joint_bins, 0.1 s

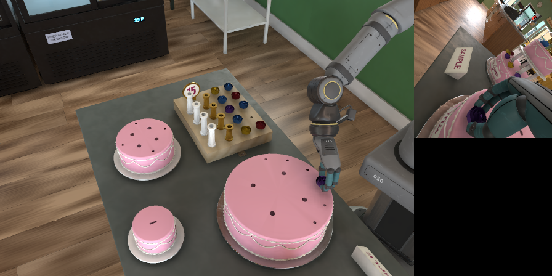R joints -62 -45 -94 131 -9 44 -83, 339 -106 886, 3 1 -100, 57 82 2, 23, tips 13 21 104, 20 56 105, 5 58 105. Torso joints 502. Base. Camera 885 158 1571, -42 -57 -70, -79 61 -2

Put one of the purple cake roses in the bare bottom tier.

127 127 126 128 127 127 128 26 128 128 128 128 128 128 128 128 128 128 128 128 128
